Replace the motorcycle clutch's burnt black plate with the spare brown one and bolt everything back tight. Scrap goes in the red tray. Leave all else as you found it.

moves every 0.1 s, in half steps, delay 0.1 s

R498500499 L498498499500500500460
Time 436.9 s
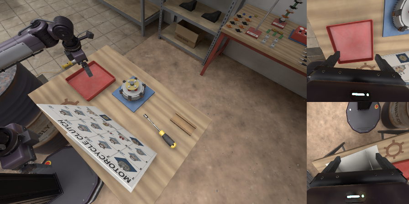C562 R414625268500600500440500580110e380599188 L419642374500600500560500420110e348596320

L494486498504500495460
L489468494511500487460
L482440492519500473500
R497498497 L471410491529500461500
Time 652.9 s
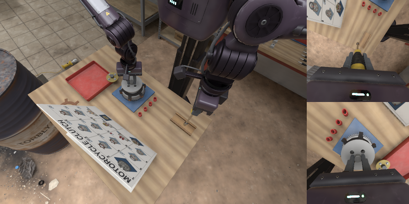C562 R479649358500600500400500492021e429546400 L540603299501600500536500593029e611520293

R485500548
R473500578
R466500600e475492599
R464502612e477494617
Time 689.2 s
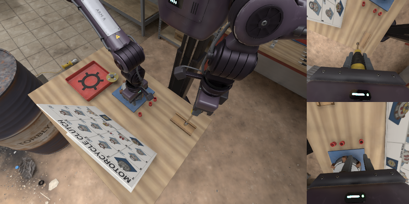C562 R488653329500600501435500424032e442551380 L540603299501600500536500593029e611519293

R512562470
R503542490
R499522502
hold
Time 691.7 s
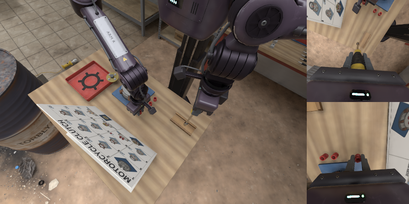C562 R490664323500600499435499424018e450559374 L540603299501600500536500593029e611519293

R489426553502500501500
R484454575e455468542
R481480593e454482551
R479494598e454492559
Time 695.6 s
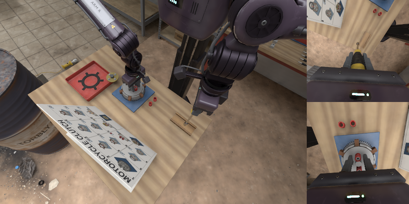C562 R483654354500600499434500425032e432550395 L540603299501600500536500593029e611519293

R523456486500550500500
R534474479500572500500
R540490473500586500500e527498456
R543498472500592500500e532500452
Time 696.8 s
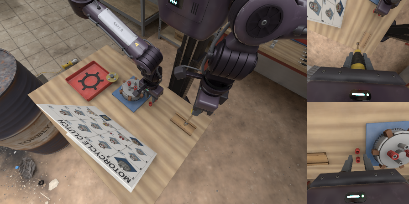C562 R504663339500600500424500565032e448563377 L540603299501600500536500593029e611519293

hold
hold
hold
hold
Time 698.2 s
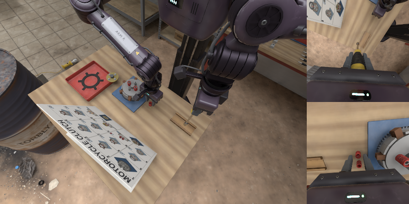C562 R504670339500600500424500565032e450567377 L540603299501600500536500593029e611519293

R499516502
hold
hold
R499498502500500500467
hold
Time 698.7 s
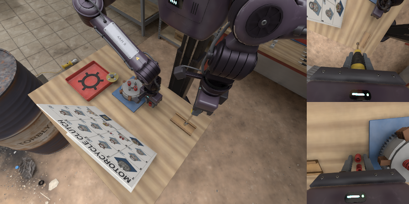C562 R504674339500600499424501565032e451568377 L540603299501600500536500593029e611519293

hold
hold
hold
hold
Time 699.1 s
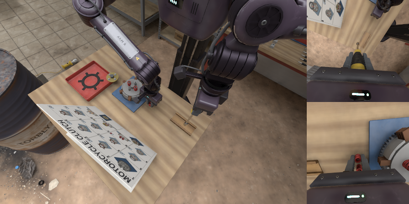C562 R504674339500600500424500565019e451568377 L540603299501600500536500593029e611519293

R501496504
R501480504
R499458502
R499430502
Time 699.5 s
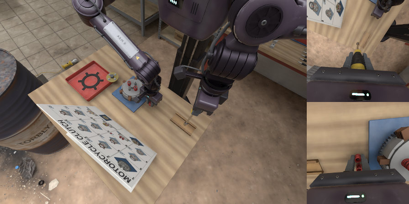C562 R504671339500600499424501565018e449566377 L540603299501600500536500593029e611519293

R499408504
R486414512e477448507
R469434519e472442514
R440462531e460442533
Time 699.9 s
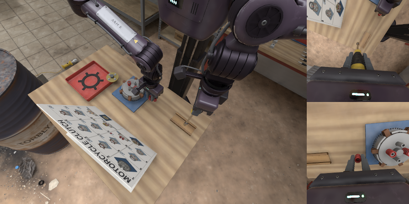C562 R502653340500600499424501565018e444555379 L540603299501600500536500593029e611519293

R416486545
R406498550
R409500549
R429500538
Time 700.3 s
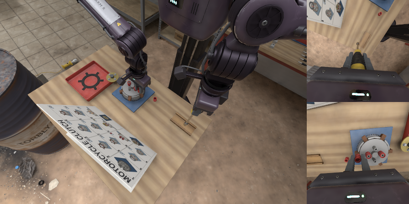C562 R486650347500600499424501565018e434549390 L540603299501600500536500593029e611519293

R454500525e477500545
R479498512501500503500e489506522
Re499506502
hold
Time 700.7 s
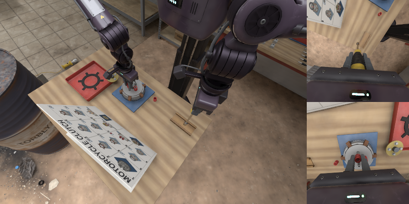C562 R475650353500600500424500565018e429549401 L540603299501600500536500593029e611519293

hold
R499504504
R499510504
R499512502
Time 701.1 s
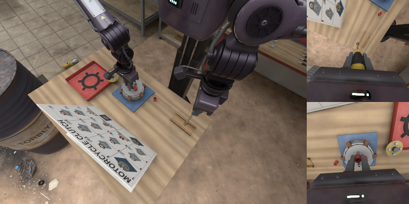C562 R475650353500600500424500565018e429549401 L540603299501600500536500593029e611519293

R499510502
R499504502498500499500
hold
hold
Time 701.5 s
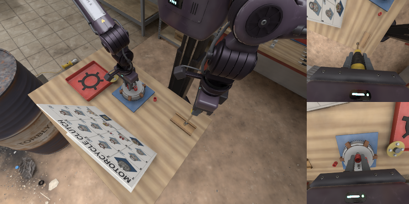C562 R475653353500600500424500565018e429551401 L540603299501600500536500593029e611519293

R499508502
R499518502
R501522503
R501520503500500500514
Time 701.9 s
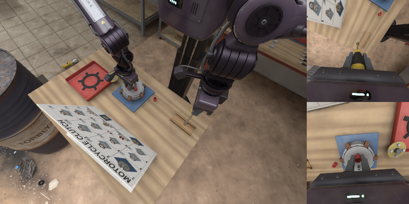C562 R475655353500600499424500565018e429552401 L540603299501600500536500593029e611519293

R501512503
hold
hold
hold
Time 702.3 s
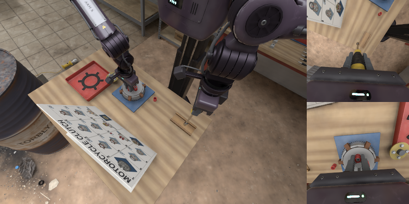C562 R475658353500600500424500565020e430553400 L540603299501600500536500593029e611519293

hold
R499494502
R499472502
R501452503
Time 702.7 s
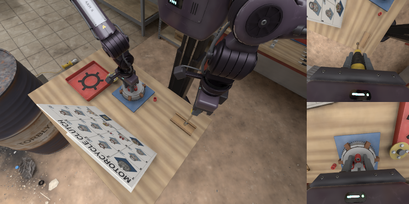C562 R475657353500600500424500565032e429552401 L540603299501600500536500593029e611519293

R515458500
R534476498
R564490491e527502448
R589498484e542512427
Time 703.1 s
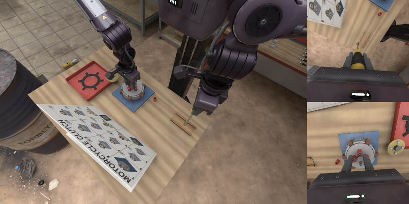C562 R480649352500600499424500565032e431550396 L540603299501600500536500593029e611519293

R602506482e553520420
R604514483e560526423
R595540486
R575566488
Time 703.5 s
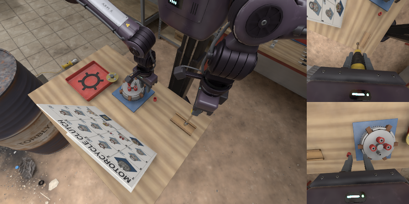C562 R499651348500600500424500565032e441554382 L540603299501600500536500593029e611519293

R544564495
R516546501
R501524503
R499508502
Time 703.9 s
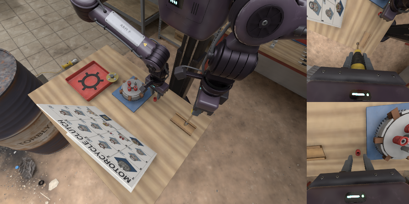C562 R510664346500600500424500565032e450564375 L540603299501600500536500593029e611519293

hold
hold
R501520503
R499540504
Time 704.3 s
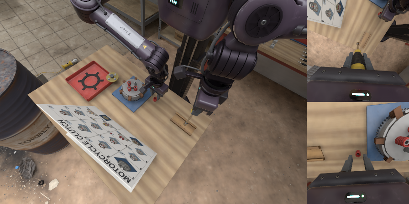C562 R510665346500600500424500565032e450564375 L540603299501600500536500593029e611519293

R499542504
R499530502
R499516502
hold
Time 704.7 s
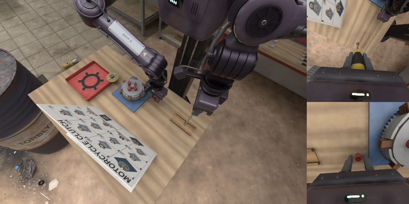C562 R510673346500600500424500565032e452569376 L540603299501600500536500593029e611519293

hold
R499498504500502500467
hold
hold
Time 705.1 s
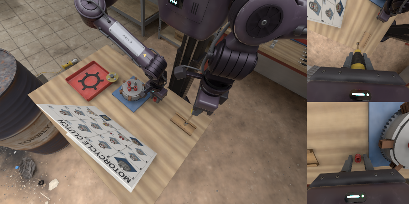C562 R510674346500600500425500566032e452569376 L540603299501600500536500593029e611519293

R501498503
hold
hold
hold
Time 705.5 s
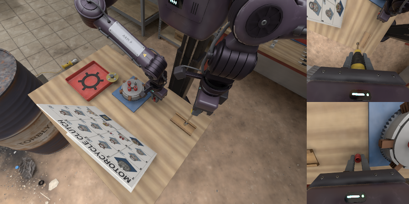C562 R510674346500600500425500566018e452569376 L540603299501600500536500593029e611519293

hold
R499496502
R499480502
R499460502
R499432504
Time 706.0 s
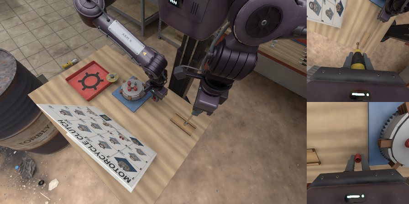C562 R510671346500600500425500566018e452568376 L540603299501600500536500593029e611519293

R498408506e482448498
R488414513e479438502
R471434520e471432512
R443462534e455444536
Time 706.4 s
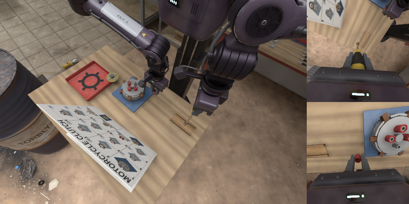C562 R508653348500600499425500566018e448558376 L540603299501600500536500593029e611519293

R420486548
R409498555
R411500554
R432500541e457500575
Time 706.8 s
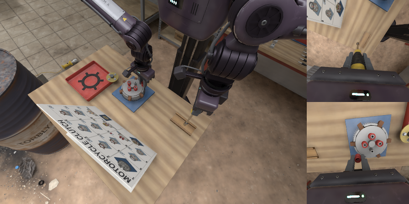C562 R491650357500600500425500566018e435549389 L540603299501600500536500593029e611519293

R458498526e473504552
R481498515e488500525
Re496494505
hold
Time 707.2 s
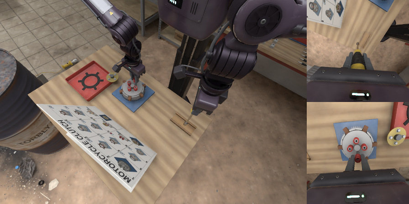C562 R483650362500600500425500566018e429548401 L540603299501600500536500593029e611519293

hold
R501504503
R501510504
R499512504
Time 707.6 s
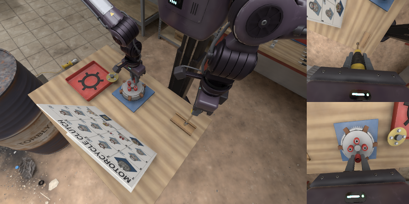C562 R483651362500600500425500566018e429548400 L540603299501600500536500593029e611519293

R499510502
hold
hold
hold
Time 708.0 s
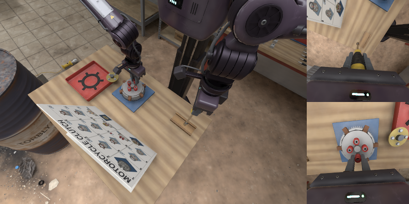C562 R483653362500600500425500566018e429550400 L540603299501600500536500593029e611519293

R501510503
R499518502
R499522502
R499520502500500500514
